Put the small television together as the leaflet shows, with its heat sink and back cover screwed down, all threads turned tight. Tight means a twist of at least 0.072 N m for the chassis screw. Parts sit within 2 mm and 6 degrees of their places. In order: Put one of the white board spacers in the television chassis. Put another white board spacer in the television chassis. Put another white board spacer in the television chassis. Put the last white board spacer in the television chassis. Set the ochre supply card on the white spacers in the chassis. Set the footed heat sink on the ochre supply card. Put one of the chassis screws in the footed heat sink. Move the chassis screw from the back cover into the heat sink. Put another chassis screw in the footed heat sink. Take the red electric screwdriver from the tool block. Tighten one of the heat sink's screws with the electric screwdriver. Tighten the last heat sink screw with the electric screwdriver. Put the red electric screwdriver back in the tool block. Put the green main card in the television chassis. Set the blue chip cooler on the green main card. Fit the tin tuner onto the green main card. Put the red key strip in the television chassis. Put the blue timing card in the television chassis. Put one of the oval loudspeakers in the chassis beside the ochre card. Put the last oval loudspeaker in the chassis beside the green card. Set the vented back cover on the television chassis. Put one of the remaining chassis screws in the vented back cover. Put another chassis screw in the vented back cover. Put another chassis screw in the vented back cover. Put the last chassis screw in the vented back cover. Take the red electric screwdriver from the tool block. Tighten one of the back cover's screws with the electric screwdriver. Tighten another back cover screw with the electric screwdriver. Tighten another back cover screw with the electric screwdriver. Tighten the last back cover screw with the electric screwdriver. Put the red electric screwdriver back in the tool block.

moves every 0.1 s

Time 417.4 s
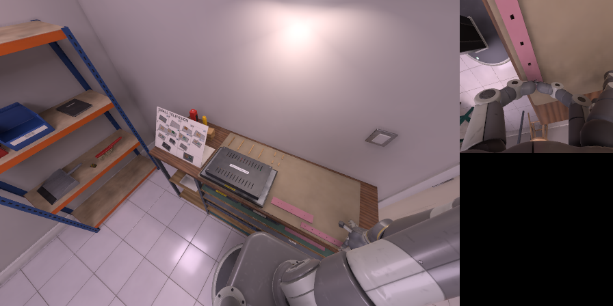C552 R638716276502600501576498565001t500486659i530624657m500511661r470624657e611551267 E528552

Ri500496504r500494505
Ri500494505r500494505
hold
R500496500
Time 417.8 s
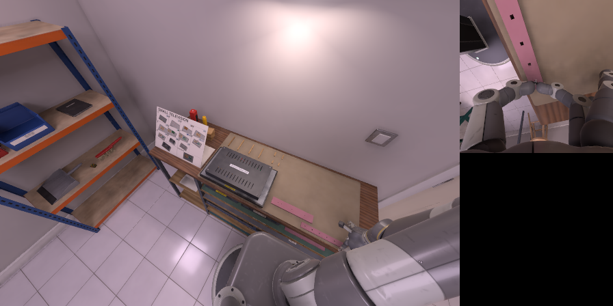C552 R638716276502600501576498565001t500485658i530618662m500510660r470618663e612551267 E528552

R500488500i500497502r500498502
R494479503
R486473508
R476468515m500499500r500502498
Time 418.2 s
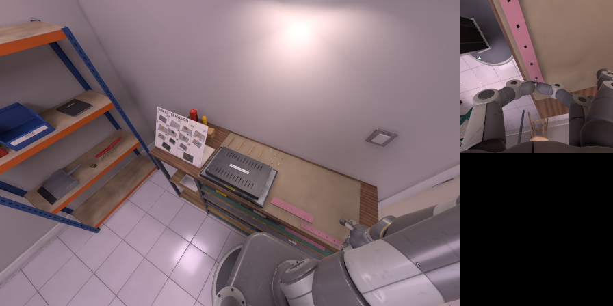C552 R635708278502600501576498565001t500485658i530616664m500510660r470617664e604545267 E528552

R468463520
R463464526
R460469534t500502499r500499501
R460477541r500497502
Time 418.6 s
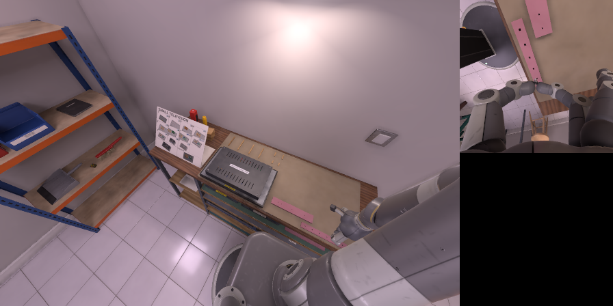C552 R619692290502600501576497565001t500485658i530616664m500510660r470619662e583533269 E528552

R462486547
R463494549m500498499r500499500
R461498548r500499500
R456500543
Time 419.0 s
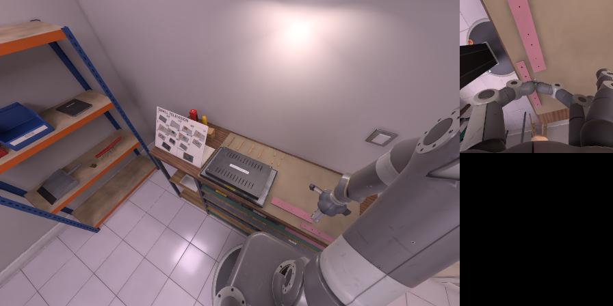C552 R605688308502600501576498564001t500486658i530616664m500510660r470615664e569531277 E528552

R449500535
R444500525
R440500516
R439502511
